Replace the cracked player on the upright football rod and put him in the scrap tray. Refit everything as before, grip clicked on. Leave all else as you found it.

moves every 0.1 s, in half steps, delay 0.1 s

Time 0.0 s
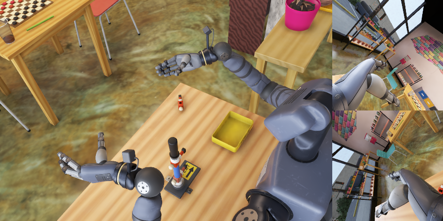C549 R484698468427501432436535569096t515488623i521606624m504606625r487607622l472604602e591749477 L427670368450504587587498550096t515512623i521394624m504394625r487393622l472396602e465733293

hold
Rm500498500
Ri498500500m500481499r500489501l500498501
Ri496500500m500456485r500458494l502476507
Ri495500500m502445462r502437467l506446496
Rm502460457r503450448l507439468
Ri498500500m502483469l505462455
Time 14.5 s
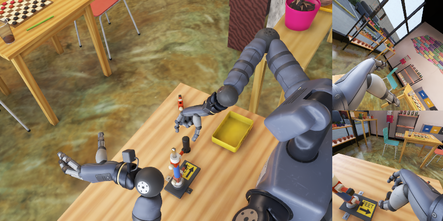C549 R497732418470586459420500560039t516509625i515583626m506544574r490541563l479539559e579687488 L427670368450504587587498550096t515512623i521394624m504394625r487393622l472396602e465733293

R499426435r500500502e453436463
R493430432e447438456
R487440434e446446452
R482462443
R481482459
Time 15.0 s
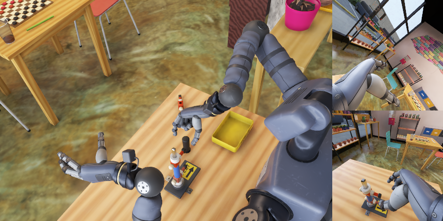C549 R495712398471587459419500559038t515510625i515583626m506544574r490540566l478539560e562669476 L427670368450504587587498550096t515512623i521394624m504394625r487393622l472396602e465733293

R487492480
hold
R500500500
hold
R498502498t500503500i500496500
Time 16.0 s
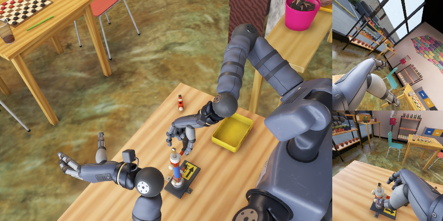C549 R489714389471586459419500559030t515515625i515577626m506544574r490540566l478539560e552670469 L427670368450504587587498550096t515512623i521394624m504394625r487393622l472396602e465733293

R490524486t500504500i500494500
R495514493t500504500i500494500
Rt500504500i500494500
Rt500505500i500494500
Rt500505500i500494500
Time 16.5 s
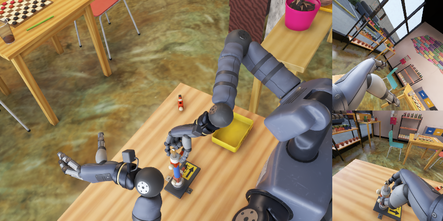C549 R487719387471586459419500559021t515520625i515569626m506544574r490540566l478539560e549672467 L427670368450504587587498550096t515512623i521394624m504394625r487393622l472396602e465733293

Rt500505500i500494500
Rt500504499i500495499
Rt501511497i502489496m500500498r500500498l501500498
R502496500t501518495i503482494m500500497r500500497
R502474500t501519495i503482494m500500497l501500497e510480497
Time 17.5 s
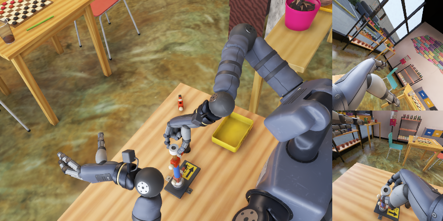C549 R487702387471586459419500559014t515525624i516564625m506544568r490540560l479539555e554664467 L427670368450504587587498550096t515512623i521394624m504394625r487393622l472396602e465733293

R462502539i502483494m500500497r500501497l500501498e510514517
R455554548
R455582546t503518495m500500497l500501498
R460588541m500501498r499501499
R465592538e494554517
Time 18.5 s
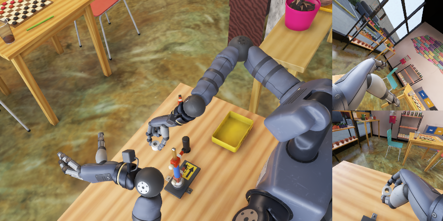C549 R467735409471586459419501559014t515525624i516564625m507545563r490542556l478541551e553689476 L427670368450504587587498550096t515512623i521394624m504394625r487393622l472396602e465733293

R472594528
R481594522
R490576513e496544499
R497554504
R500528500t504518495r500501500
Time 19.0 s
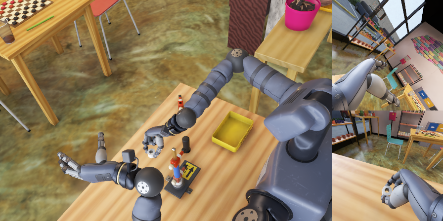C549 R461758415471586459419500559014t515525624i516564625m507545563r490542556l478541551e552702477 L427670368450504587587498550096t515512623i521394624m504394625r487393622l472396602e465733293

hold
hold
hold
hold
R499512496506500501500
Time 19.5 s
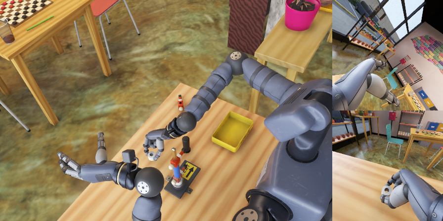C549 R461760415471586459419500559014t517525624i516564625m507545563r490543556l478541551e552703477 L427670368450504587587498550096t515512623i521394624m504394625r487393622l472396602e465733293

R497526492508500503500
R499528494506500503500t500518495
R500520498
R500508500
R500502500
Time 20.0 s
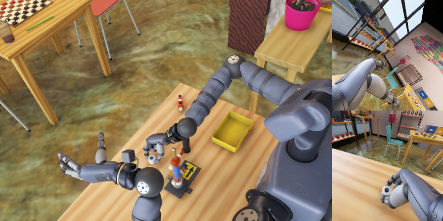C549 R461765414469588463419497559014t516525624i516564625m507545563r490543556l478541551e550707475 L427670368450504587587498550096t515512623i521394624m504394625r487393622l472396602e465733293

hold
hold
Rt501509498i501491497
R500498500t501500500i500499500
Rt500498500i500501500
R500498500t500498500i500502500
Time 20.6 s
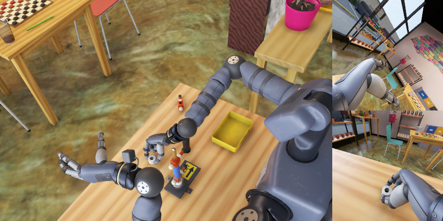C549 R461765414469588463419497559015t516524624i516564625m507545563r490543556l478541551e550707475 L427670368450504587587498550096t515512623i521394624m504394625r487393622l472396602e465733293

Rt499497500i500504500
R500496500t499493500i500510500m500499503r500499502l500499501
R500486500t499491500i500512500m500499506r500500504l501498505
R502470500t500494500m500500506r500499505l500499504e498474500
R506448501m500500506r500497505l500499503
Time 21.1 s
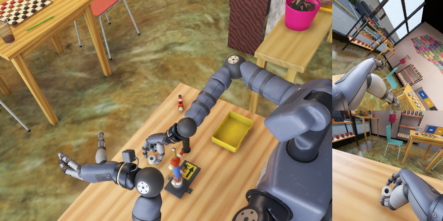C549 R461763414469588463419497559029t515515624i516576625m507544567r490543559l479540554e550704475 L427670368450504587587498550096t515512623i521394624m504394625r487393622l472396602e465733293

R514432502m500500505r500497504l500500502
R534424505498500500500r500498503
R556424506m500500502r500500502l501500502e543452528
R570428508496500501500r500500502e554452532
R576432504494500501500l500500502
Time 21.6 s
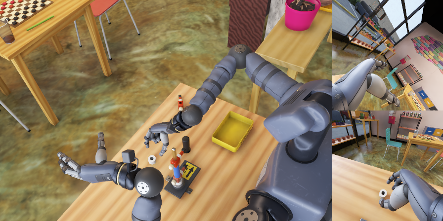C549 R468747415469587462419497559032t516514624i516579625m507544573r490540564l478539557e556695479 L427670368450504587587498550096t515512623i521394624m504394625r487393622l472396602e465733293

R578438492494500501500t499500500m500500501r500501501l500500502
R573436480494498501500
R569436467e527458506
R565436456496500499500e511452495
R552440445496500501500e492454485
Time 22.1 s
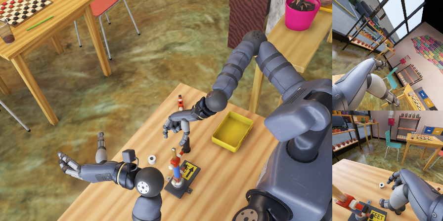C549 R488729411468585458419498559032t515514624i516579625m506544574r490541566l479539559e568685484 L427670368450504587587498550096t515512623i521394624m504394625r487393622l472396602e465733293

R537446438496500501500e475456474
R512464443496500499500e464466471
R492480456e462478471
R489494476
hold
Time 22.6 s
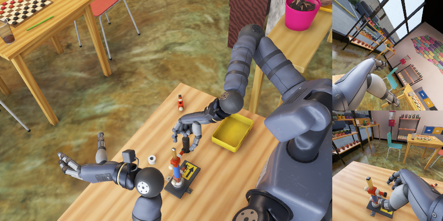C549 R494717396467583455419500559032t515514624i516579625m506544574r490541566l479539559e560675477 L427670368450504587587498550096t515512623i521394624m504394625r487393622l472396602e465733293

hold
hold
R491506489t500504500i499496500
R483514477t500505500i499495500
R478524471500498500500i500495500
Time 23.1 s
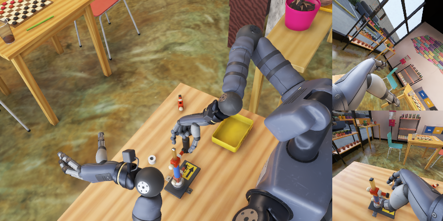C549 R493718394467583455419500559029t515516624i515577625m506544574r490541566l479539559e557675475 L427670368450504587587498550096t515512623i521394624m504394625r487393622l472396602e465733293

R480530471t500504500i500495500
R485528478t500504500i500495500
R490524485i500495500
R495514491t500504500i500495500
Rt500504500i500495500
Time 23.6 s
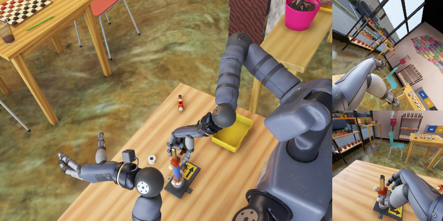C549 R488724388467583455419500558020t515521624i515569625m507544574r490541566l479539559e550679471 L427670368450504587587498550096t515512623i521394624m504394625r487393622l472396602e465733293

Rt500504500i500495500
Rt500504500i500495500
Rt500504500i500494500
Rt500504500i501494500
Rt500501500i500499499
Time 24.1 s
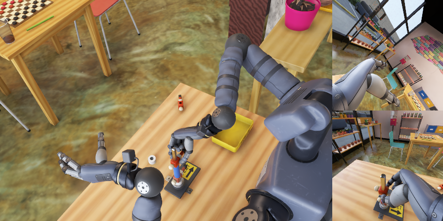C549 R488725388467583455419500558011t515527624i515563626m507544574r490541566l479539559e550679471 L427670368450504587587498550096t515512623i521394624m504394625r487393622l472396602e465733293

R500496500t500506498i501492497m500500499
R500474500t501513496i502485495m500500497r500500497l500500498e508478497
R500446500t501518494i503480493l501500497e515462496
R502422500t502518495m500500497r500500497e519456496
R502410500m500500497r500500497l501501498e521454495
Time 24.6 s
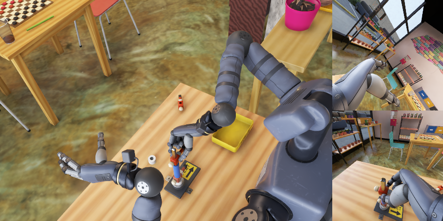C549 R488719388467583455419500558009t515528624i515561625m507544572r490541564l479539557e551675471 L427670368450504587587498550096t515512623i521394624m504394625r487393622l472396602e465733293

R500404500m500500497l500500498e523454493
R499412504m500500497r500500497l500500498e523462495
R494456529e526492516
R488508557m500500497r500500497l500501498
R484550573
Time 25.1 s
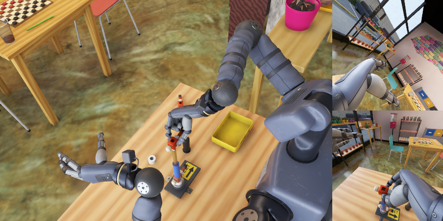C549 R488698390467583455419500558009t515528624i515560625m507544568r491540560l479540554e558666471 L427669368450504587587498550096t515512623i521394624m504394625r487393622l472396602e465733293

R482572572m500500497r499501498l500501498
R483578568
R485578567m500500497r500501499l500501499e537558537
R485580569e540554534
R484580571m500501498r500501499l500501499e538554529
